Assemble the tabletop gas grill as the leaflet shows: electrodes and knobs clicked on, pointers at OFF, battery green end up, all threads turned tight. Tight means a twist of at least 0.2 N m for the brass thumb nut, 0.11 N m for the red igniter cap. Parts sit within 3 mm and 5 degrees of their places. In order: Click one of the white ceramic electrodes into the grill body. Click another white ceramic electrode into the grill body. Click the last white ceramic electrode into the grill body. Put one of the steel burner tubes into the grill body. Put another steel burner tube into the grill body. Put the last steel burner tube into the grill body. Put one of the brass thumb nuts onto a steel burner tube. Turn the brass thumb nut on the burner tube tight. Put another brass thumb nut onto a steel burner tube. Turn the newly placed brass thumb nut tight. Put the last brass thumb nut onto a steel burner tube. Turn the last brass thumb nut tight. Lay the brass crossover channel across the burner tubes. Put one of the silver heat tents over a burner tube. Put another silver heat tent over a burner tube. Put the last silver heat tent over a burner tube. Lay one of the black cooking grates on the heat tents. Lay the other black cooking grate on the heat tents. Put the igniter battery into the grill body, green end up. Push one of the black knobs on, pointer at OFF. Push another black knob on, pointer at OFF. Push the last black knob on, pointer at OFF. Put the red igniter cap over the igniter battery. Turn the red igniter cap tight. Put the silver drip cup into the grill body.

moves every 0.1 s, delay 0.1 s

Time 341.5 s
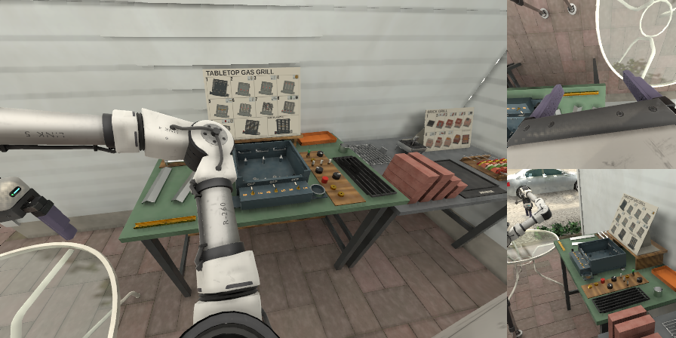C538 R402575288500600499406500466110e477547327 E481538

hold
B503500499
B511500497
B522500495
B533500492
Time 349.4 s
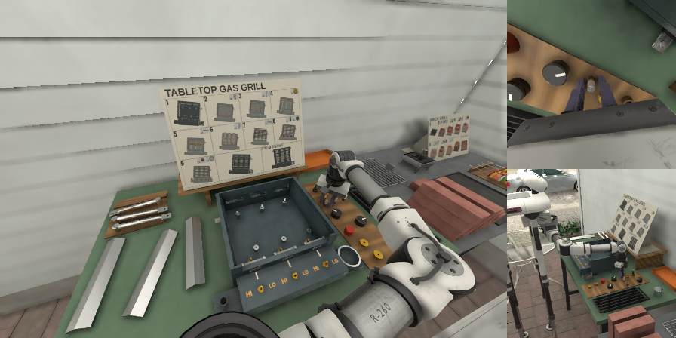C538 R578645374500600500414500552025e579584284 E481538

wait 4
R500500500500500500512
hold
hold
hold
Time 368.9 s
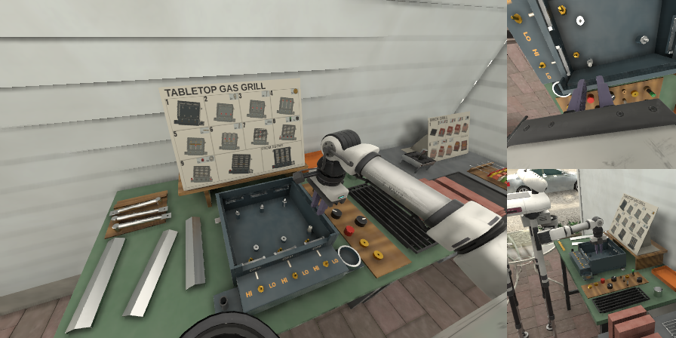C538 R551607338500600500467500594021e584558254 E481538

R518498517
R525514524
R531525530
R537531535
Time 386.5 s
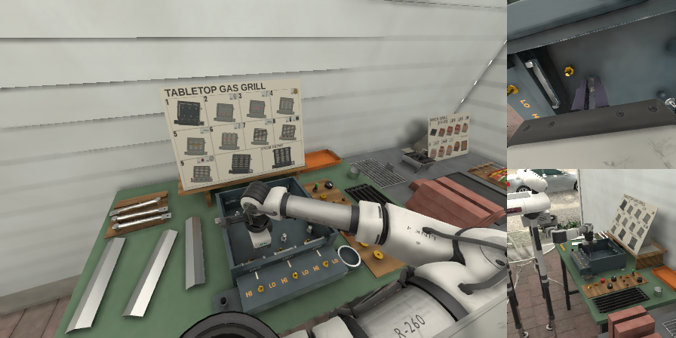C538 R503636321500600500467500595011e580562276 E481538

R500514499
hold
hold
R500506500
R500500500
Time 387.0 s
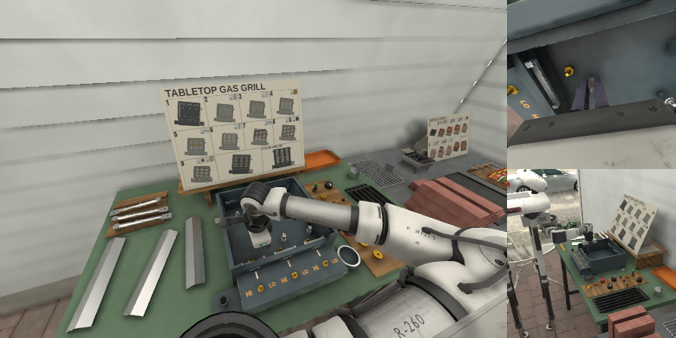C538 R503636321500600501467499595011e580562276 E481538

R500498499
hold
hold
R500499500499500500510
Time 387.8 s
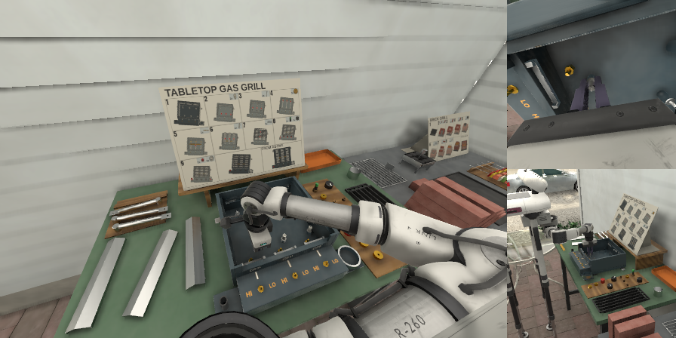C538 R503636321499600500467500595020e580562275 E481538

hold
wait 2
R500492500
R500482500
R499473500
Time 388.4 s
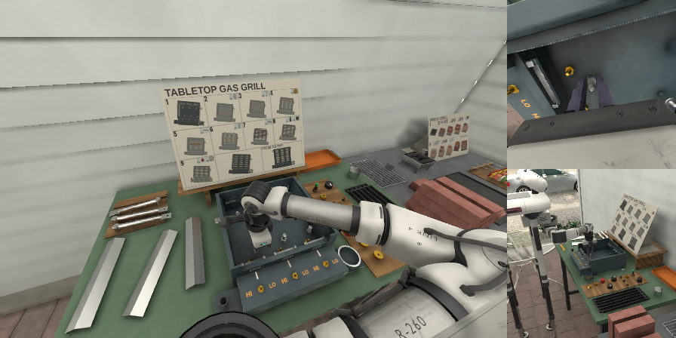C538 R503635320499600500467500595021e580562275 E481538

R497467500
R489463502
R479461504500500500507
R465468506
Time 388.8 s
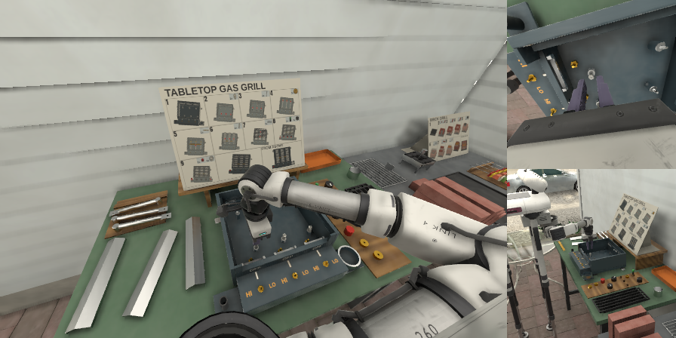C538 R501622321499600500467500595021e578555274 E481538

R453479509499499501500e476495550
R445491510e469502559
R441501510e462499559
R441508510500499501500e457502556
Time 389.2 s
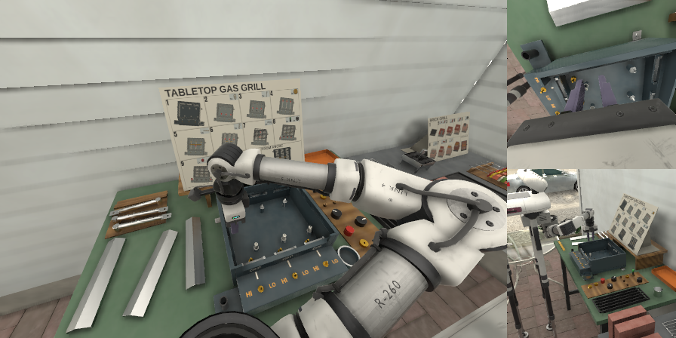C538 R483612324499600499466501594028e568552292 E481538

R441512510500499502500e457514554
R442515510e454516549
R442515511500499502500
R442515511
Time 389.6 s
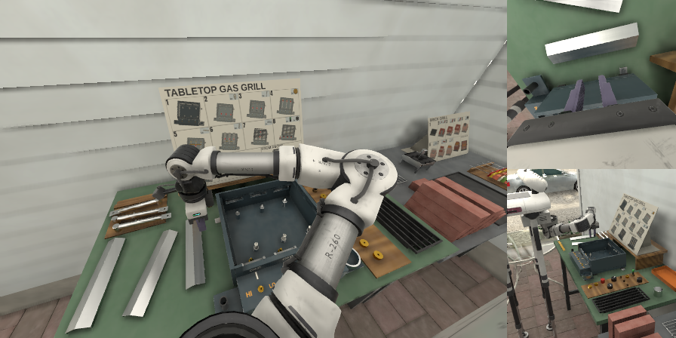C538 R458616327498600498466501594028e549555314 E481538

R443516512
R443516513500499502500
R443516514
R444516514
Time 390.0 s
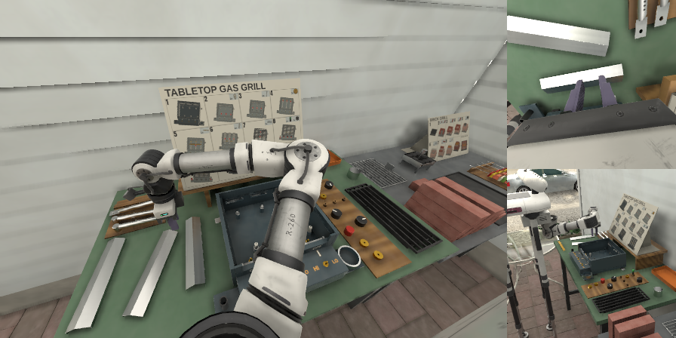C538 R434622332496600498464501593028e526557328 E481538

R444516516501500502500
R444516518500499502500
R446515521
R450514520
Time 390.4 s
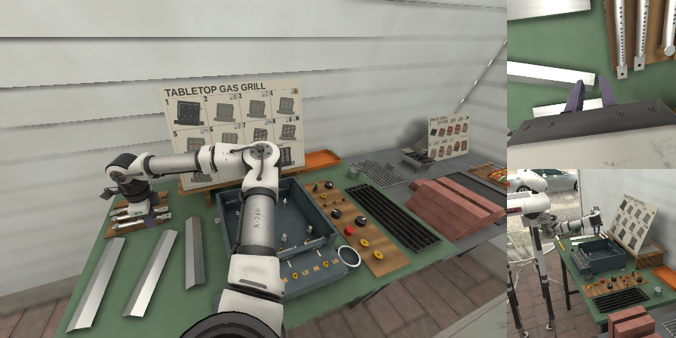C538 R410629338495600497464501593028e503563334 E481538

R456514519501500501500
R466511515
R477508512
R488503507
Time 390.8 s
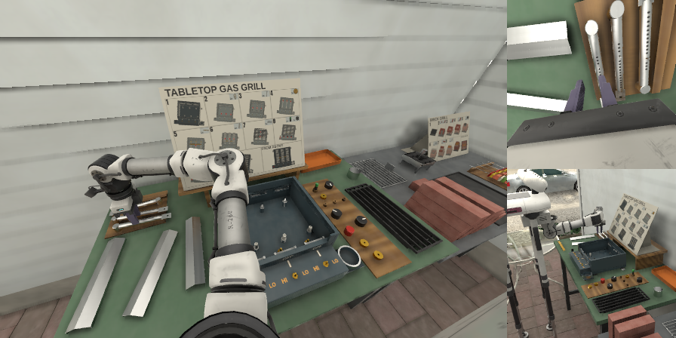C538 R391634344494600497463501593028e484568335 E481538

hold
hold
hold
hold
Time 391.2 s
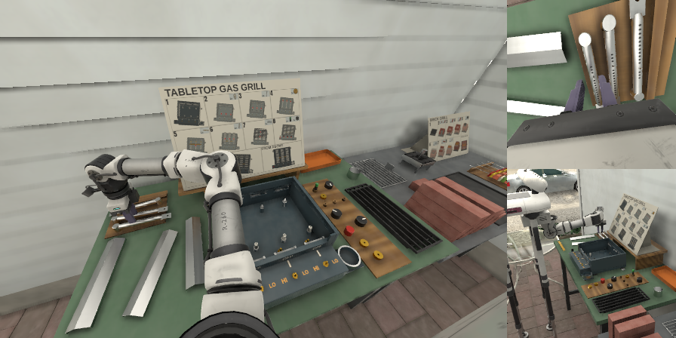C538 R388635346494600497463500593028e481569334 E481538

R501510503
R502519504500501501500
R501524503
R500521502
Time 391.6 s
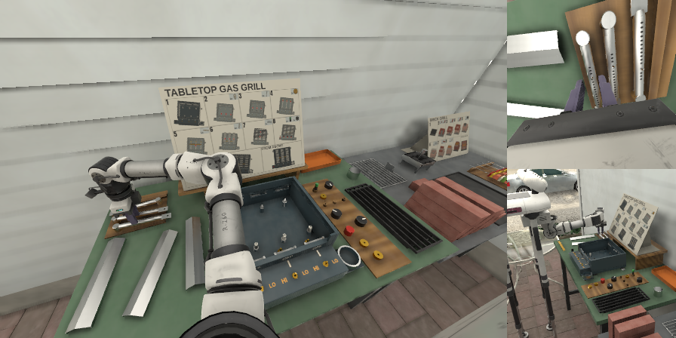C538 R388639347493600497464500593028e481571335 E481538

R500513500
R500505500
hold
R500500500500500500473
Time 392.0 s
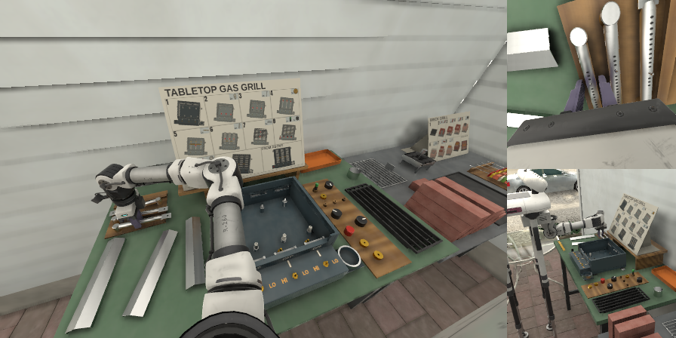C538 R388645347493600497464500593028e481574335 E481538

R500500500
hold
hold
hold
hold
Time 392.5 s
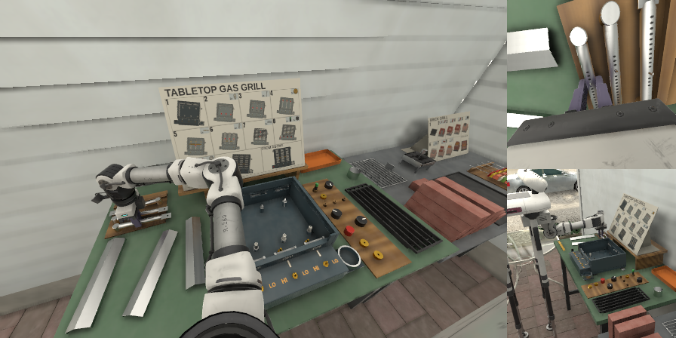C538 R388645347493600497464500593017e481574335 E481538

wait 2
R501492500
R502484499
R510479496500499500500
R521480491500497500500
R535480485501492500500
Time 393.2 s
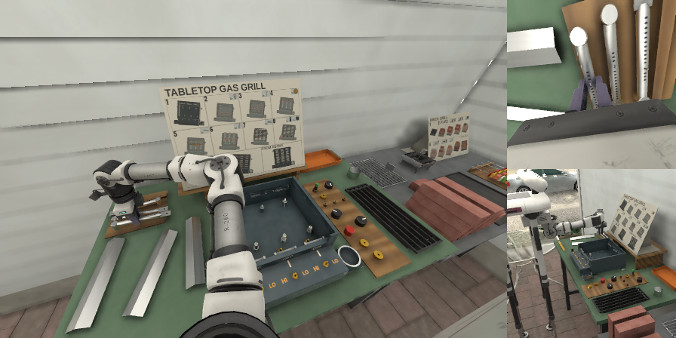C538 R390640346493600498464500593017e483571335 E481538

R546478481501485499500
R553476479501477499500
R556476479501470499500
R558477482501467498500
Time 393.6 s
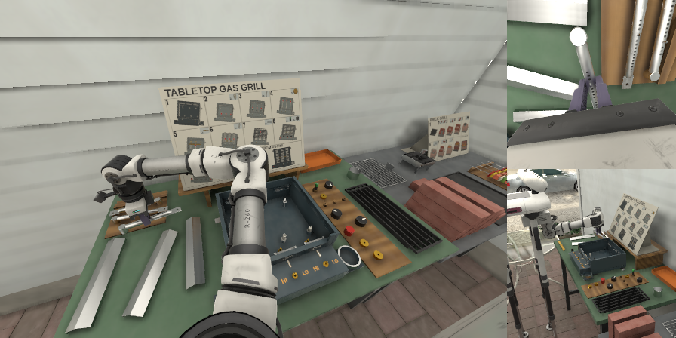C538 R408631339493600498445498584017e502564335 E481538

R559477485502466498500
R559477487501466498500
R560476489501466498500
R560476492501466498500
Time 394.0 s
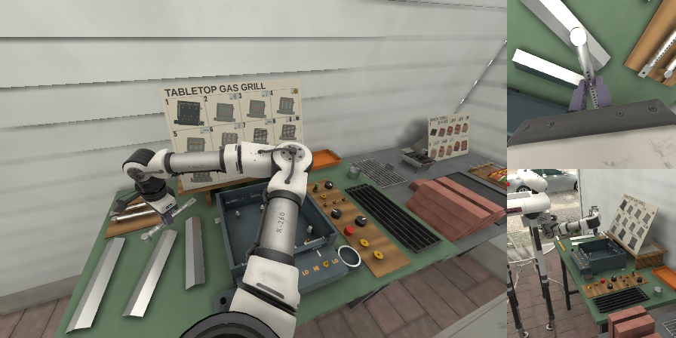C538 R432621333496600499413497549017e525560329 E481538

R560477493501466498500e553506473
R560477494500466498500
R561479494500467498500
R562484495500471499500
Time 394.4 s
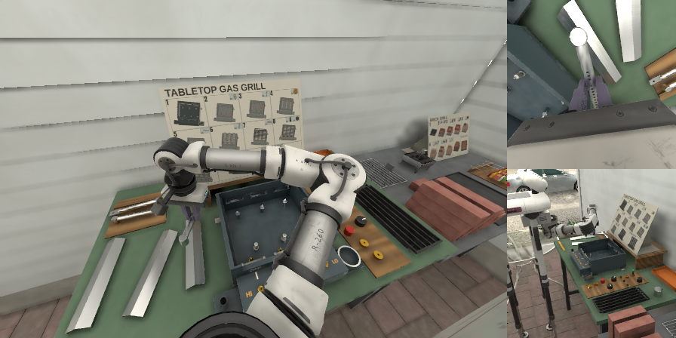C538 R457612330498600499400498502017e548562318 E481538

R562491495500477499500e547501452
R557505495500485499500e540501452
R548520495500493499500e533512458
R534535497
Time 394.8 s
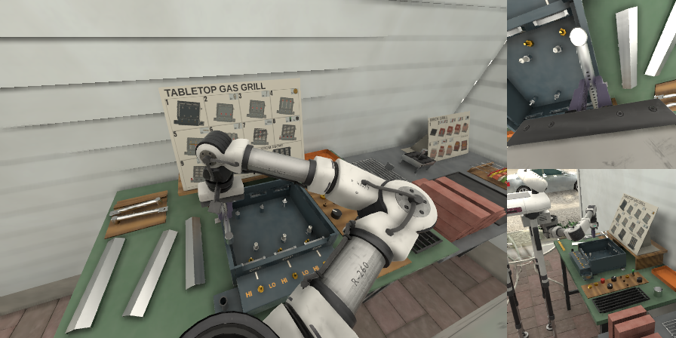C538 R482608329499600499405499469017e567564300 E481538

R522543499
R511538499
R504528499
R501514500
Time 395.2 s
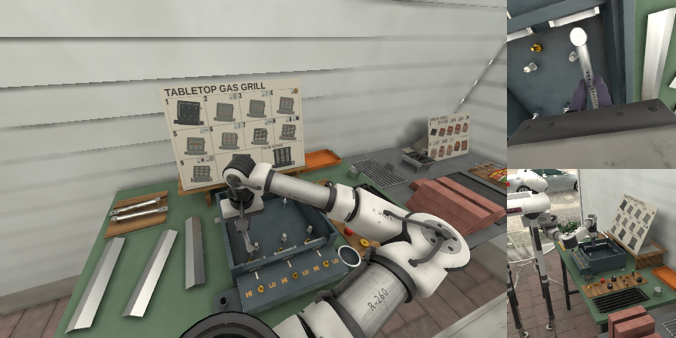C538 R493624328499600499405499468017e575574290 E481538

hold
R500500500
hold
hold
R500505500499500499500
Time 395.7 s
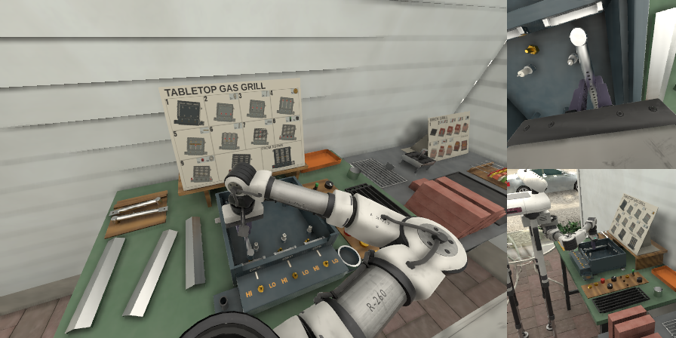C538 R493628328500600499405499468017e575576290 E481538

R501510499
R501512499
R501511499
R500511500
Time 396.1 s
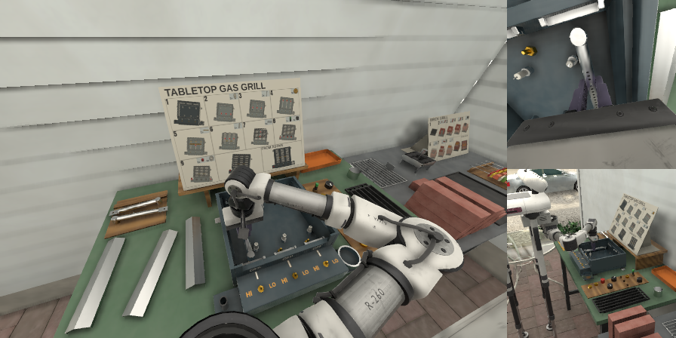C538 R493631327500600498405500468017e575577290 E481538

R500511500
hold
R500502500
hold
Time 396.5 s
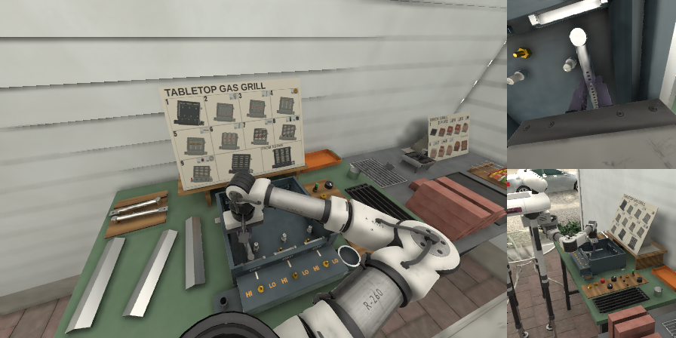C538 R493635327500600498405500468017e575579290 E481538

hold
R500501500499500500511
hold
hold
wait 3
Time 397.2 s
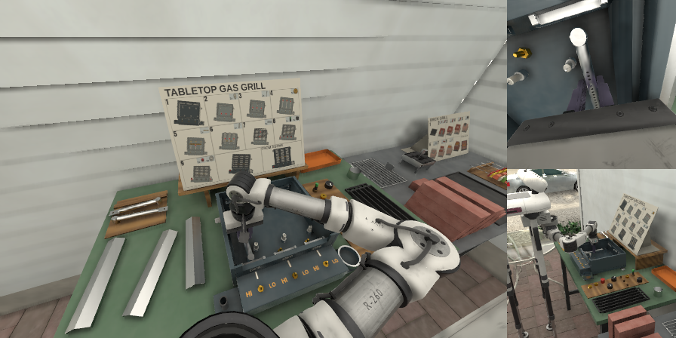C538 R493635327500600498405500468028e575579290 E481538

hold
hold
R500491500
R499479500
R496464501500501500500
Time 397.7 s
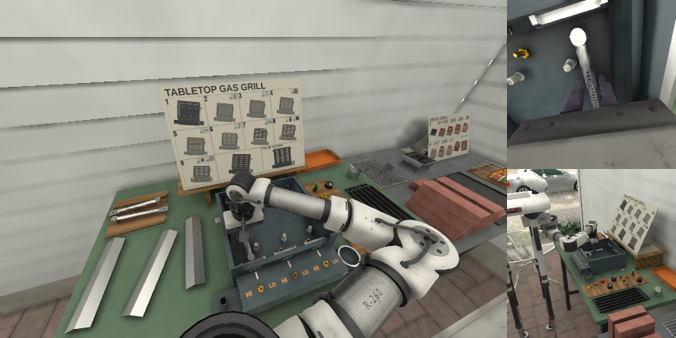C538 R493634327500600498405500468028e575579290 E481538

R492455502500504500500
R481453505500509500500
R469457508500514500500
R455469512500519501500
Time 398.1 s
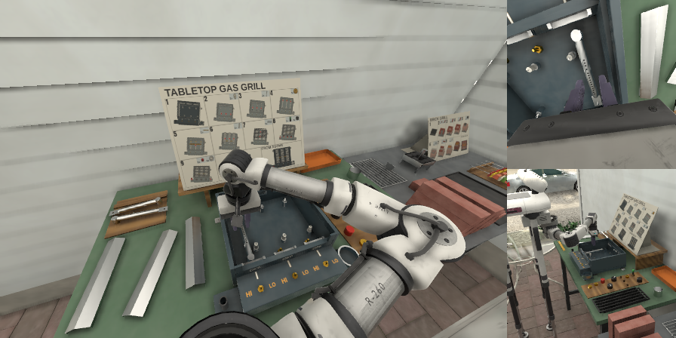C538 R489617328500600498404500474028e572569294 E481538

R446483515500523501500
R441497516500525501500
R440507516500526501500
R440515516499527501500
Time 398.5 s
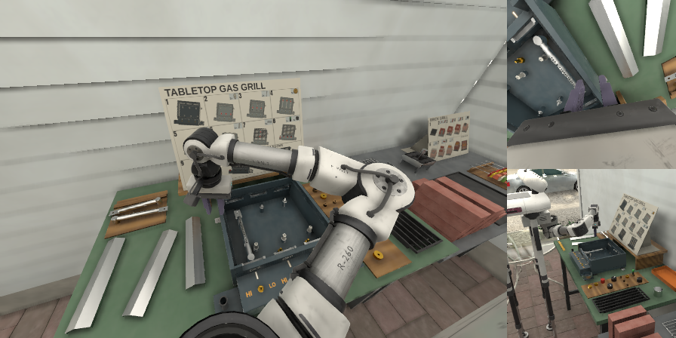C538 R468608334499600498400499505028e556558310 E481538

R440518517499527502500
R441520516500526502500
R441520516500526501500
R441520516500527501500
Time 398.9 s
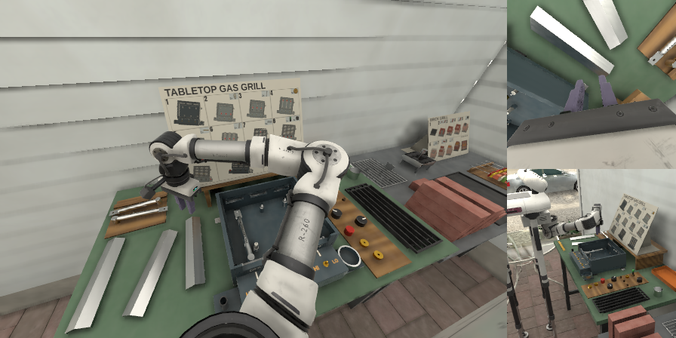C538 R443615340497600497409499542028e534556324 E481538

R441521516500527501500
R441521516499527501500
R441521517499526502500
R441521517499525502500
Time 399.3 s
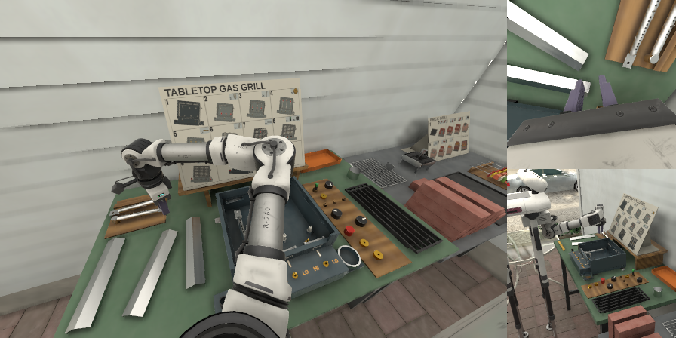C538 R418623346496600497432499573028e510558332 E481538

R442521516500523501500
R445520515500517500500
R450518514500511501500
R462514512500506501500
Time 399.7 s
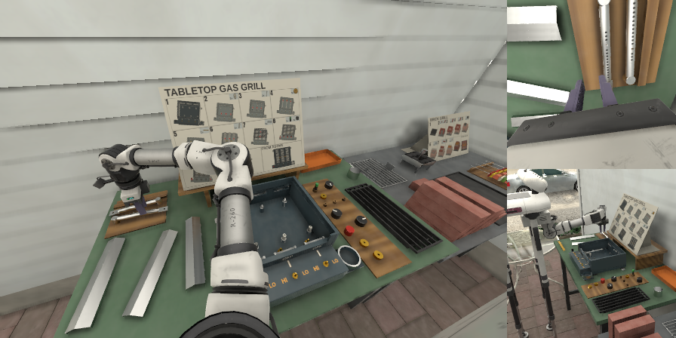C538 R394631352494600497459500591028e485564334 E481538

R474510509
R487506505501501500500
hold
hold
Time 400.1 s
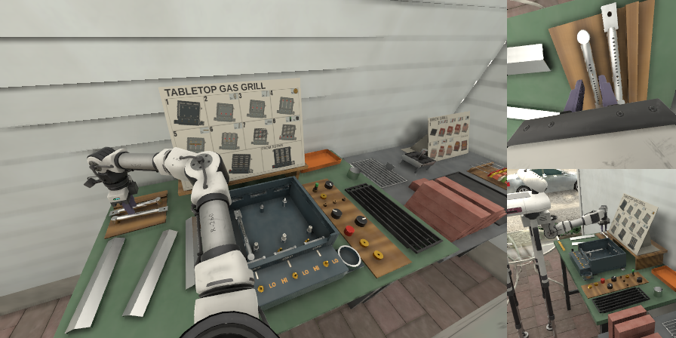C538 R381635355493600497464500593028e472568332 E481538

hold
R500501500
hold
R500501500
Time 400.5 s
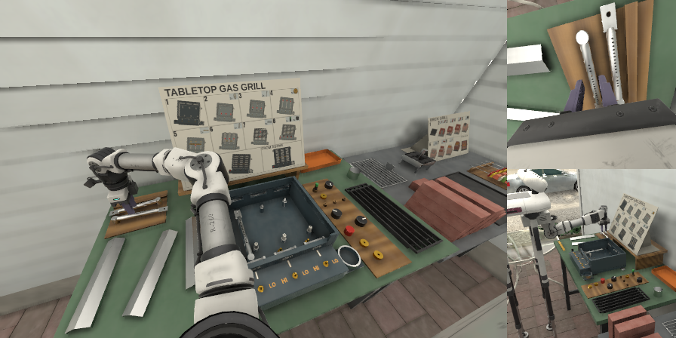C538 R381635355493600498464500593028e472568332 E481538

hold
hold
R499510500
R499519500
R500523500
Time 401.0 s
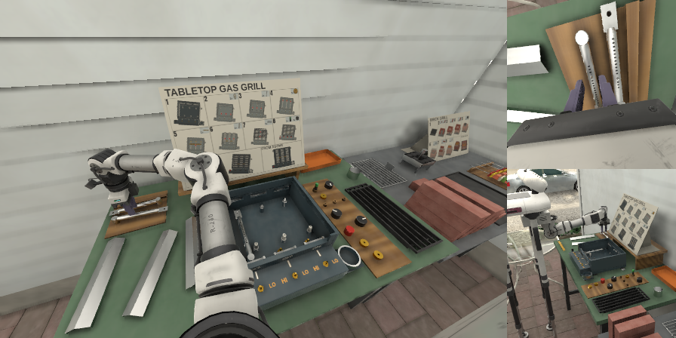C538 R381638355493600498464500593028e472569332 E481538

R500521501
R500513500
hold
hold
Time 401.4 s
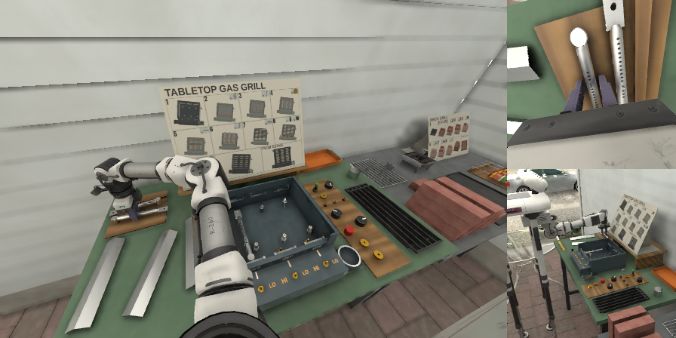C538 R381645355493600498464500593028e472573333 E481538

R500500500500500500472
hold
hold
hold
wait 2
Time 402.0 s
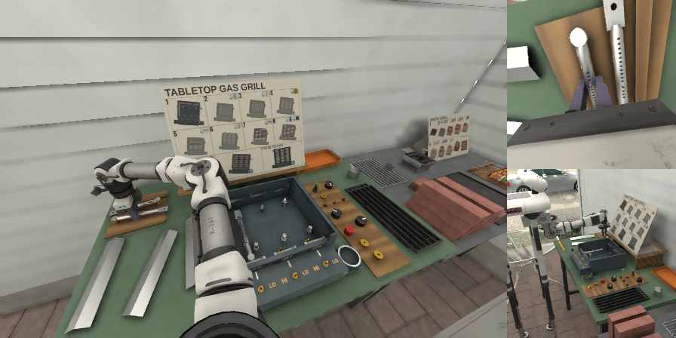C538 R381645355493600498464500593018e471573333 E481538

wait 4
R501499500
hold
hold
hold
R500490500
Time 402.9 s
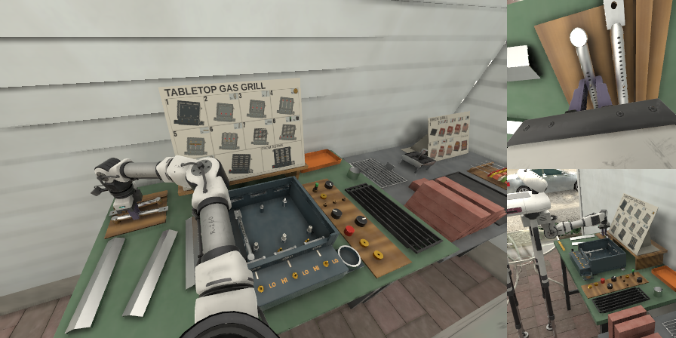C538 R381645355493600498464500593017e472573333 E481538

R500478500
R504465496
R511458490500498500500
R522457480500495500500
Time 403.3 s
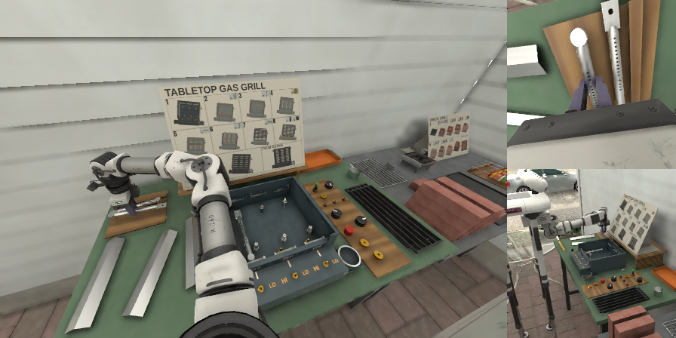C538 R382637355493600498464500593017e473569332 E481538

R532462470500491500500
R539471462500487500500
R543479459500484499500
R547485460501481499500
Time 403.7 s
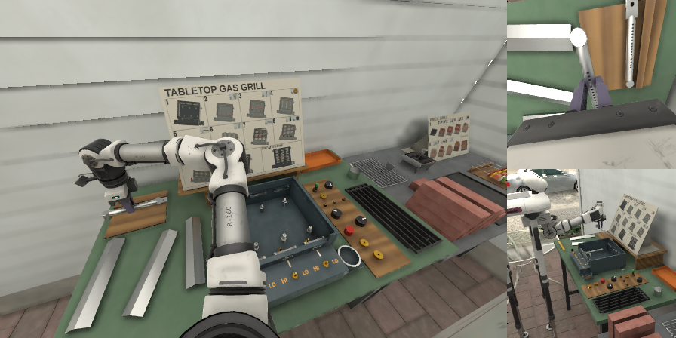C538 R394621343493600498453499588017e488558333 E481538

R550488463501480499500e550484493
R555489470501480499500
R558489477500480499500
R561489484500479499500
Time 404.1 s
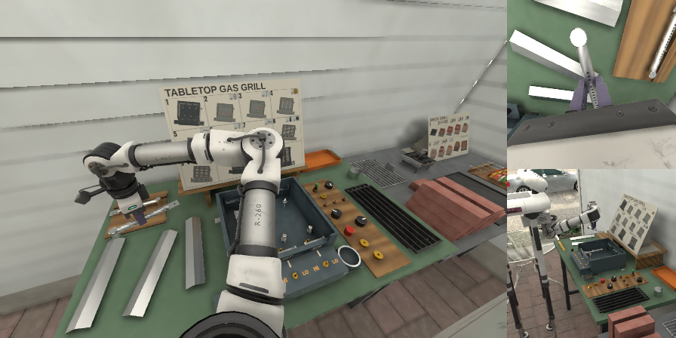C538 R415615329494600499431497572017e509552330 E481538

R562489490501479499500
R563489495501479499500
R563488499500479498500
R563489503500480498500
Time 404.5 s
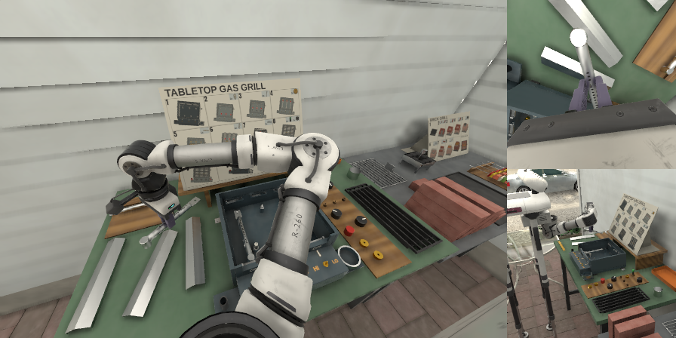C538 R441611324495600499413496549017e534552323 E481538

R563489506501480499500
R563489508501479499500
R563490510501479499500
R563491511500479498500e541515459
